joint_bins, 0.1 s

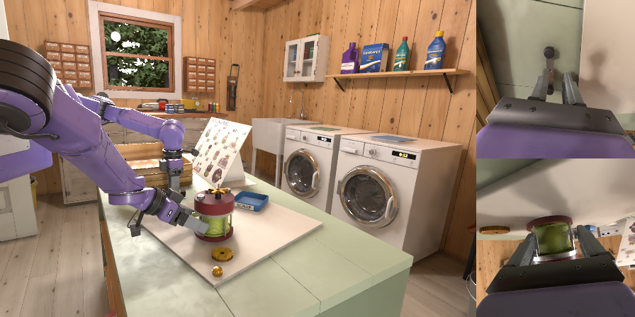R joints 100 -14 49 89 9 52 -75, 492 203 52, 66 50 -56, -60 80 0, 80. L joints 119 104 46 122 47 96 25, 354 436 46, 0 0 -100, 53 -85 0, 30. Torso joints 684. Base. Camera 651 -466 394, -7 97 -23, 100 8 4

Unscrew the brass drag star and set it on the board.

128 128 128 128 128 128 128 192 130 113 129 126 137 126 97 80 128 128 128 128
